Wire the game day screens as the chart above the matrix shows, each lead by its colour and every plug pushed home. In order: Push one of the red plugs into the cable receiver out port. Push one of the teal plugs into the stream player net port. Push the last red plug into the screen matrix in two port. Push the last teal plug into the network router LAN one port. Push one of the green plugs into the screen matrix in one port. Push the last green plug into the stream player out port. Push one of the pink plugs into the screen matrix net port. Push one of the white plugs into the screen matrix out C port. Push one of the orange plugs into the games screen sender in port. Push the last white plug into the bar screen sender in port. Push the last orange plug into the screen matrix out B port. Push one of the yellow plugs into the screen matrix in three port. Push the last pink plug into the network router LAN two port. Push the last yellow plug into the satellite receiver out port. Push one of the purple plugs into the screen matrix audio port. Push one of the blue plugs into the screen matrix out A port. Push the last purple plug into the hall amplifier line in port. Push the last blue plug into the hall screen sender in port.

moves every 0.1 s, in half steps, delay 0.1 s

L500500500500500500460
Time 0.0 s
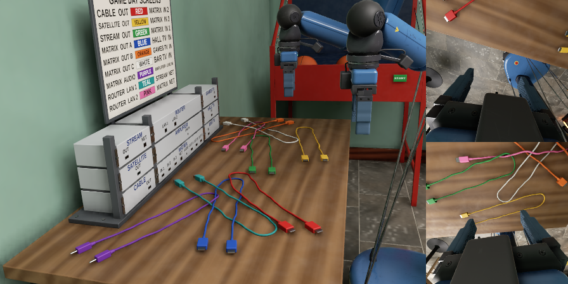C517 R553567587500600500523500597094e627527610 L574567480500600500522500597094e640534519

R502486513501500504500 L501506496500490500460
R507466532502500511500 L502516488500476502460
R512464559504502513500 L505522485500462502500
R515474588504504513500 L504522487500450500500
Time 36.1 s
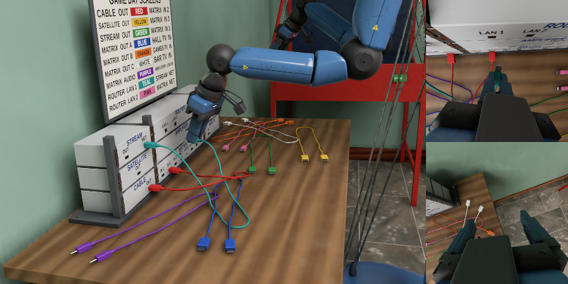C517 R552549678449582527547500588094e627533605 L477578520461590519544500590014e578531498

L451486514500480500500
L465496511500492502500
hold
hold
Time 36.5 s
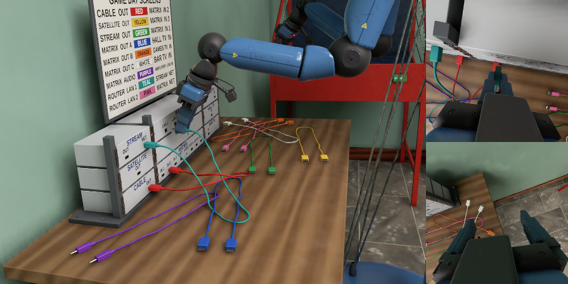C517 R552549678449582527547500588094e627533605 L469575522458590513531500595014e572530500

hold
hold
hold
hold
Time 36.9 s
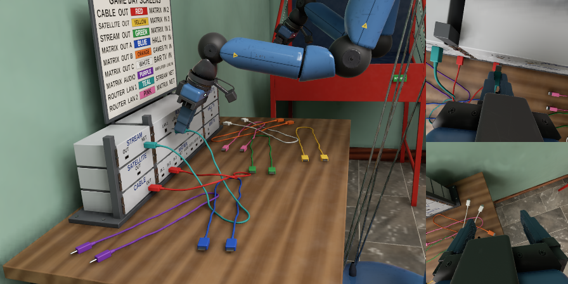C517 R552549678449582527547500588094e627533605 L470575522458590513531500595014e573530500

L492502503502498500500
L485502507
L483498507502500502500
L488498505
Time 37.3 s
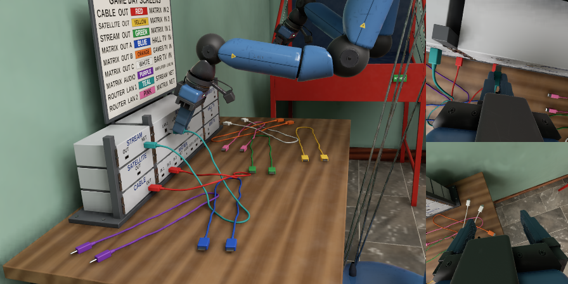C517 R552549678449582527547500588094e627533605 L467575523458590514531500595014e570529500

L490500503
L490500503
L490498503
L488500505
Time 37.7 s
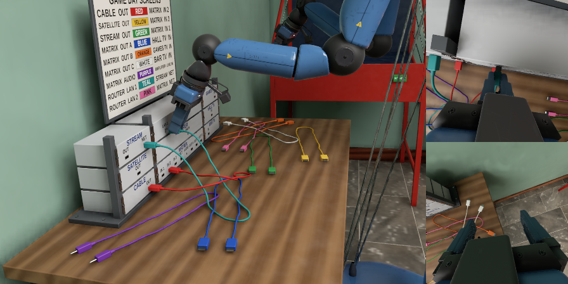C517 R552549678449582527547500588094e627533605 L465575523457589514531500595014e568528501

L484500505
L484500505
L481500506
L479500506
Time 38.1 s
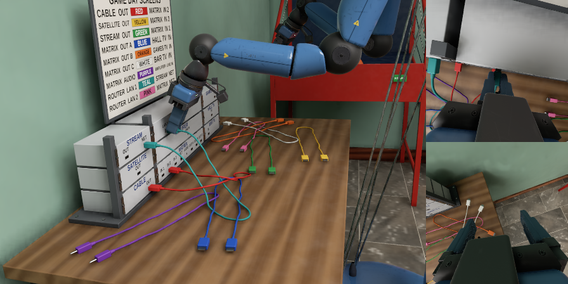C517 R552549678449582527547500588094e627533605 L464575524458590514531499595014e566527501

L479500506
L488500505
L498500502
L506500499
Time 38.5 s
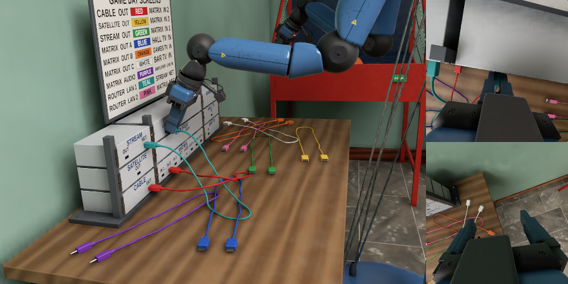C517 R552549678449582527547500588094e627533605 L463575524458590514531500595014e566527501

L508500499
L508498499
hold
hold
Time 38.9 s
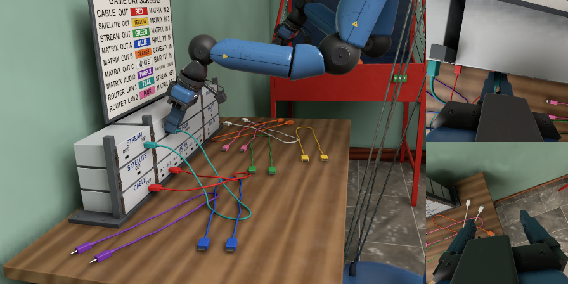C517 R551549678449582527547500588094e627533605 L463575524457589514531500595014e567528501

L508498499500500498513
hold
hold
hold
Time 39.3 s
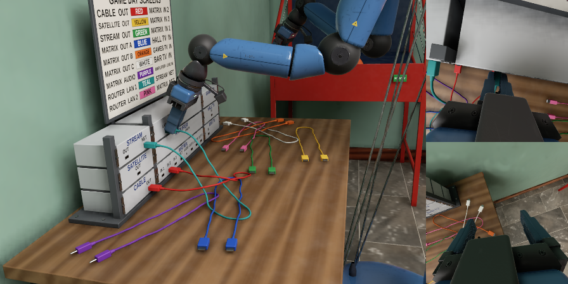C517 R551549678449582527547500588094e627533605 L463575524457589514531499595015e567528501

L508498499
hold
L504496498
L512490495
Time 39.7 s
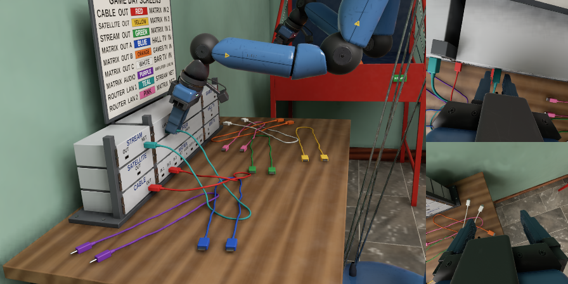C517 R552549678449582527547500588094e627533605 L465574524457589514531499595027e568528501

L527480490
L539468487
L555464487500492502505
L573470490500476504500
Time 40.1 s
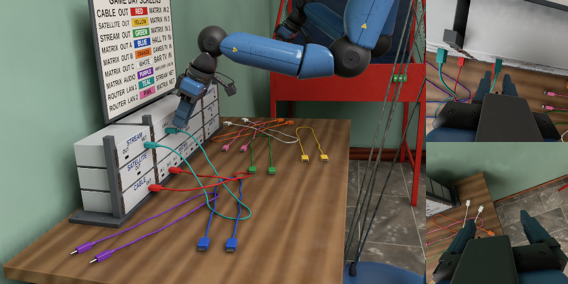C517 R552549678449582527547500588094e627533605 L473568521457589513528499596027e576531499

L580484501501462506500
L571502516501452506500
L560512527499448506500
L554510529499446508500
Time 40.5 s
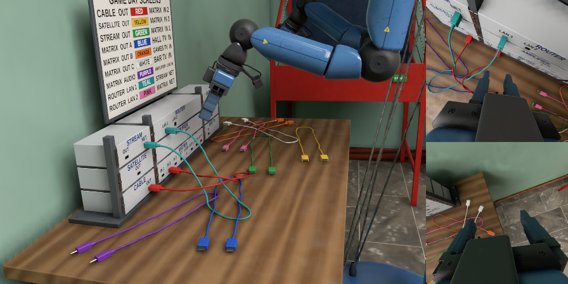C517 R552549678449582527547500588094e627533605 L489567524450587498495500600032e591533498

L550506526499446508500
L548504524497446508500
L548506522497444508500
L546510522497444506500
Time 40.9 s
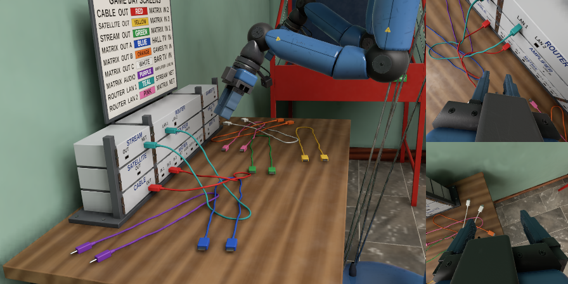C517 R552549678449582527547500588094e627533605 L500569529450583475454500589032e593533499

L542518522496446506500
L538528521496446506500
L535536517496446504500
L529542515494446503500
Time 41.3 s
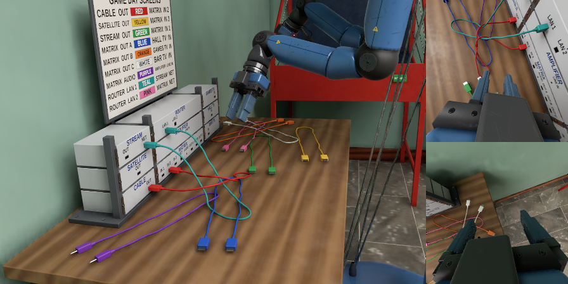C517 R552549678449582527547500588094e627533605 L508574534462580453422500563032e588532506

L525548514494444503500
L523554512494444503500
L523560510494448501500
L523566510496450502500
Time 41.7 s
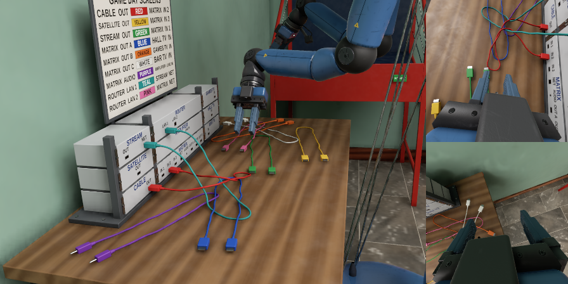C517 R552549678449582527547500588094e627533605 L514587536483576437403500526032e578529517

L520564504496460502500
L512560495498476500500
L507546493500488500500
L504520496
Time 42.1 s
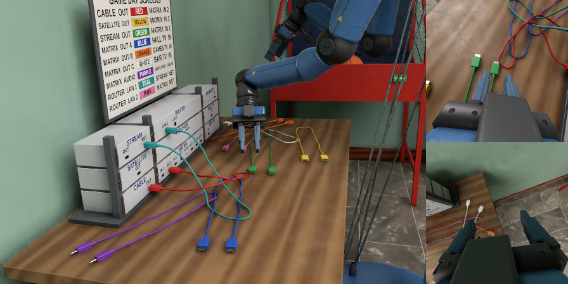C517 R552549678449582527547500588094e627533605 L517599536497574433400500505032e571524524

hold
hold
L500500500
L501508490
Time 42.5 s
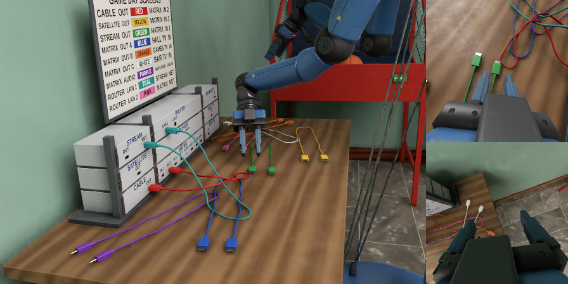C517 R552549678449582527547500588094e627533605 L517600536497574433400500505032e571524524

L502520472500502500500
L503524464
L501524470500502500500
L500520478
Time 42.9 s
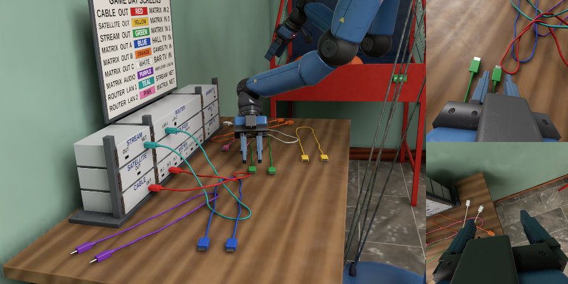C517 R552549678449582527547500588094e627533605 L517605530496574433400500506032e572526520

L499514486
L501508492500500500468
hold
L500500500
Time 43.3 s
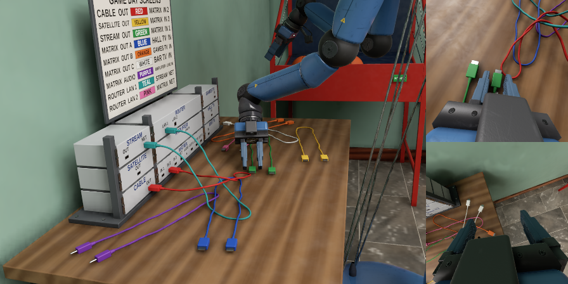C517 R552549678449582527547500588094e627533605 L517607528496574433400500506032e572526519

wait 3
L500500500
hold
hold
L498466498500506500500
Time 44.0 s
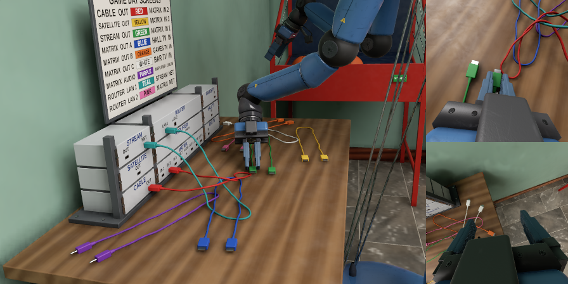C517 R552549678449582527547500588094e627533605 L517607528496574433400500506019e572526520

L499432494500516500500
L498416482500530500500
L494410471498544500500
L487414465498552500500
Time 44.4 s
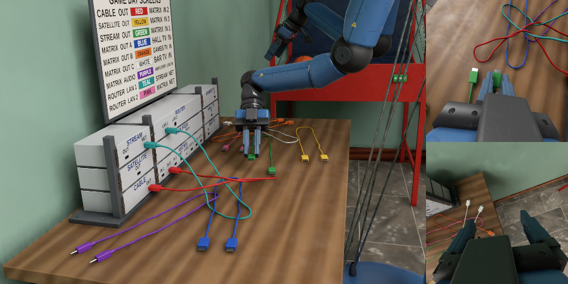C517 R552549678449582527547500588094e627533605 L516592526485575436403500523019e585532509

L477424462498554500500
L459442460496556502500
L445462461496558502500
L437480465498558502500
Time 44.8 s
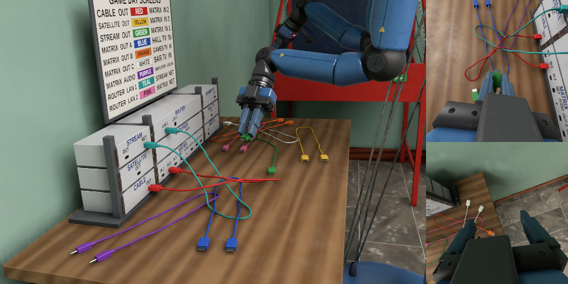C517 R552549678449582527547500588094e627533605 L510578518460574447420500561019e596534497

L433490466500558502500
L432496470500558502500
L430498474500558502500
L427498480500558502500
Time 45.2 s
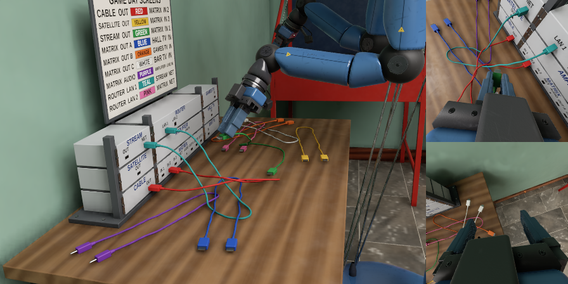C517 R552549678449582527547500588094e627533605 L495576511441574469453500588019e602534494

L425498484500558502500
L421502487500558502500
L418512491500558502500
L426540502500558502500
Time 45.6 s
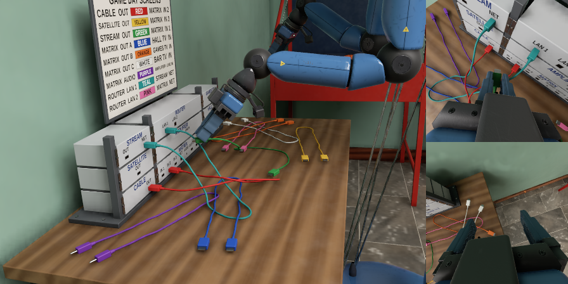C517 R552549678449582527547500588094e627533605 L478577507433574497495500600019e595534496

L441572511500554502500
L461582513500538502500
L479578514500522500500
L489566515
